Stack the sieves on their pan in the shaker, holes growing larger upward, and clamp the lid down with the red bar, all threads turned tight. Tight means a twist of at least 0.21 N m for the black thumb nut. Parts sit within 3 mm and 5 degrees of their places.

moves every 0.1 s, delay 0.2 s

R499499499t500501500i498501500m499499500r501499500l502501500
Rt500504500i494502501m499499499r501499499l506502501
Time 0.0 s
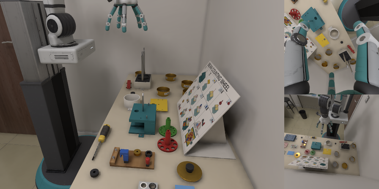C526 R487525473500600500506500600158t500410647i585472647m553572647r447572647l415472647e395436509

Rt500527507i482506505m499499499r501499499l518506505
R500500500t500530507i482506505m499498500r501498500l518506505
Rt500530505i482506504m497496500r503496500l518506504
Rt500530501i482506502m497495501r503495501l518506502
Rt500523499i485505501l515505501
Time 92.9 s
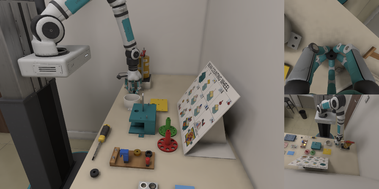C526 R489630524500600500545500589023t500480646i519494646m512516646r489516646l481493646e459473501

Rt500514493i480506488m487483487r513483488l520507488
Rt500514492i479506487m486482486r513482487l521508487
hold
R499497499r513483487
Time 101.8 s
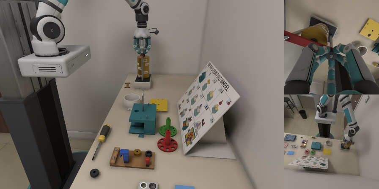C526 R504570546500600500439500421022t500480645i518494645m511515645r489515645l481493646e439451491

R499500499500499500500
Rt500499499m500500499r500500499
R499500499500499500500i500499500m500500499r500500499l500500499
R499500499500497500500t500497500i503498500m502502500r498502500l497499500
R499499500500493500500t500495500i504498500m503504500r497504500l496499500
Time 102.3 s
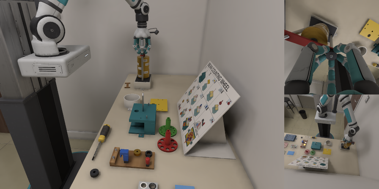C526 R504570546500600500440500420026t500478645i520494646m512517645r487516646l479493646e439451491

R499499500500476500500t500497500i504498499l496499500
R499499499501458500500t500498500i503499500r498504500
R499499499501450500500t500499501i503499501m502502501r499503501l498500501
R499498499500449500500t500498501m501502501r499502501
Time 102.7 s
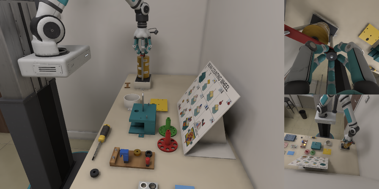C526 R504570547500600500473500404035t500474645i524492645m515520645r485520645l475491646e439452491

R499498499500448499500i502500501m501502501
R499499499500448500500
R499499499500449500500
R499499499500449500500r500501500
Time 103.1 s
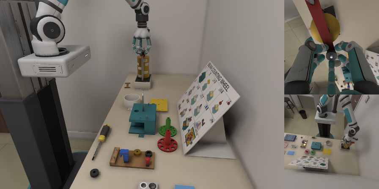C526 R504570547500600500541500409039t500473646i526491646m516522646r484522646l473491647e439452491

R498499499500449500500
R499499499500449500500
R499499499500449500500
R499499499500449500500
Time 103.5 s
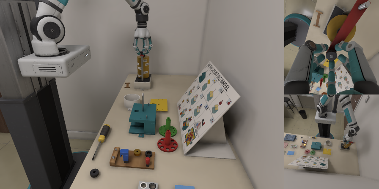C526 R504570547500600500597500474039t500472646i526491646m516522646r484523646l473492647e439452491

R499499499500448500500
R499499499500448500500
R499499499500449500500
R499499499500449500500
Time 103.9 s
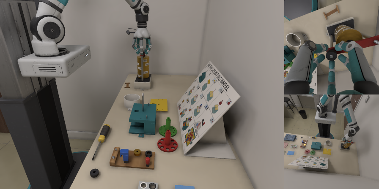C526 R504570547500600500586500551039t500472646i526491646m516522646r484523646l473492647e439452491

R499499499500449500500
R499499499500449500500
R499499499500449500500
R499499499500448500500
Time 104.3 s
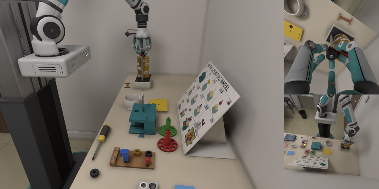C526 R504570547500600500525500597039t500472646i526491646m516522646r484523646l473492647e439452491

R499498499500448500500
R498498499500449500500
R498499499500449500500
R499499499500449500500
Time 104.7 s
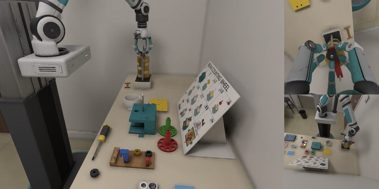C526 R504570547500600500457500590039t500472646i526491646m516522646r484523646l473492647e439452491

R499499499500449500500
R499499499501449500500
R499499499501448500500
R499499498500452499500
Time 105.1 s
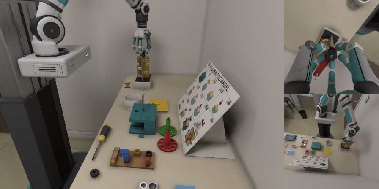C526 R504570547500600500406500533039t500472646i526491646m516522646r484523646l473492647e439452491

R499499499500471499500
R499499499500490500500
R499499499
hold
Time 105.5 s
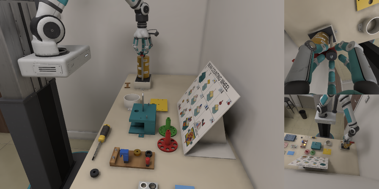C526 R504570547500600500403500478039t500472646i526491646m516522646r484523646l473492647e439451491

Rt500501500i499500500m500499500r500499500l502501500
Rt500504500i496501500m498496500r502496500l505502500
R499498499500501500500
R499499499500502500500t500504500i496501500m497496500r503496500l505501500
R499499499t500504500i496502500m497496500r503496500l505501500
